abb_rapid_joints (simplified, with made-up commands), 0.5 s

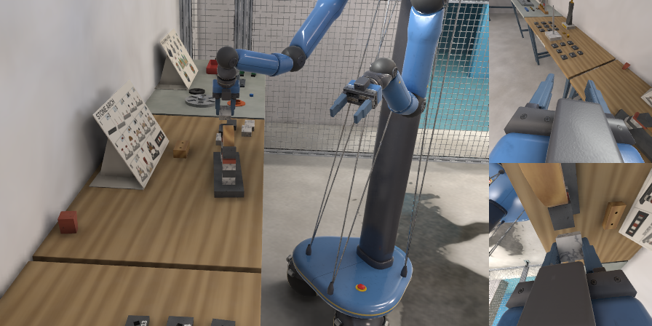R joints -12 37 68 -16 -114 -59, 608 -161 210, -11 -28 -95, 91 -41 1, 43. L joints 22 -8 136 0 -60 0, 511 390 366, 86 35 -37, 38 -93 0, 62. Torso joints 832. Base. Camera 1339 1346 796, -43 -79 -43, -88 46 3
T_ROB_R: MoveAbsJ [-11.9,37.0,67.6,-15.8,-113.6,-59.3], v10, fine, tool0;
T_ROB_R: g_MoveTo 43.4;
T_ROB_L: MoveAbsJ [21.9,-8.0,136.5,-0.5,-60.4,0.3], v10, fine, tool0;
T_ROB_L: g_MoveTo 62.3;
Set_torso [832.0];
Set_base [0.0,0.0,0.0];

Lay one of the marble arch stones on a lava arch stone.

T_ROB_R: MoveAbsJ [-15.9,42.1,57.9,-16.5,-112.1,-54.9], v80, fine, tool0;
T_ROB_R: g_MoveTo 33.5;
T_ROB_L: MoveAbsJ [22.0,-8.1,136.6,-0.4,-60.4,0.2], v10, fine, tool0;
Set_base [0.0,0.1,0.0];
